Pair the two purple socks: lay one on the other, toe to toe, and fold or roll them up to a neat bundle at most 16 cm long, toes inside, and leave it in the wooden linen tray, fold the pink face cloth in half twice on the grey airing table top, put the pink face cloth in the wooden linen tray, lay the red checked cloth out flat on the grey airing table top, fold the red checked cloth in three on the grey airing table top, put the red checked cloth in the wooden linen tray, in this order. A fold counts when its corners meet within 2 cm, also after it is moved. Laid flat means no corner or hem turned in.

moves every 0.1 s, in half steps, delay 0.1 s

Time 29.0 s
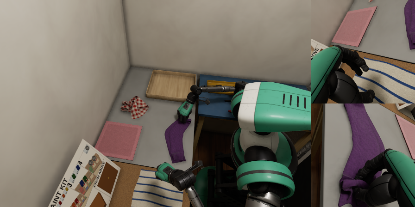C547 R546758460500600500434500425009t515533625i524556626m506558625r490541566l479539560e640722497 L511727349500600500562500422036t515479624i524427625m506427625r490460566l479461559e567706263

Ri500495499m500494500
Rt500504499i499498499m500496499
R502506502t501517495i497491497m499493497r500500499l500500499
Rt503530488i496485494m499488493r500500497l501500497
Rt504539481i495480491m498483490
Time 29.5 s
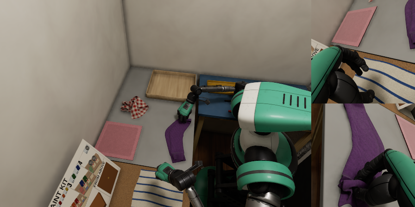C547 R546758460500600500434500425006t515533626i524554626m506555626r490541566l479539560e640722497 L511727349500600500562500422036t515479624i524427625m506427625r490460566l479461559e567706263

Rr500500497l501501497
R502506500t504538482r500500497l501500497
hold
Rt504538482i495480491r500500497l500500498
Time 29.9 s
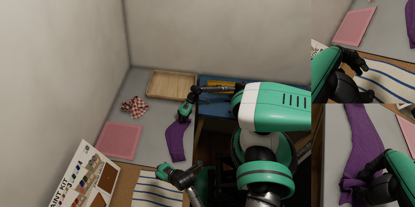C547 R546758460500600500434500425004t516534625i523553626m509554625r490541562l479539556e640722497 L511727350500600500562500422036t515479624i524427625m506427625r490460566l479461559e567706263

R500502500l500500498
R491482491i495480491r500501497l500501498
R482458479500498500500t503539481l500501498
R474438468500496500500r500501498
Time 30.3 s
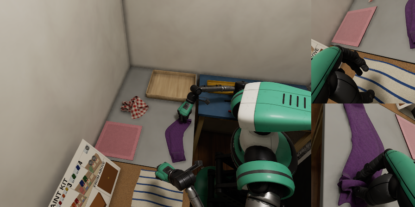C547 R545757459500600500434500425004t517534625i526552626m509554625r490541559l479539553e639721498 L511727350500600500562500422036t515479624i524427625m506427625r490460566l479461559e567707263

R469430460500494500500r500501498l500501499
R467436456500488500500l500501499e429482515
R469446454500482500500r499501499e421526494
R466450448498478500500r499501499l500501499e408542478
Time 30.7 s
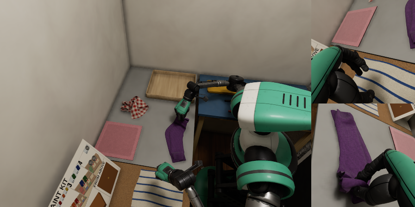C547 R539743451501600501439501421004t516534625i523552626m509554625r490542557l478541552e626715502 L511727350500600500562500422036t515479624i524427625m506427625r490460566l479461559e567706263

R462448439498472502500e394536471
R459448433498468502500e385522466
R461454431498468500500e391506464
R467468430500468500500e405500461
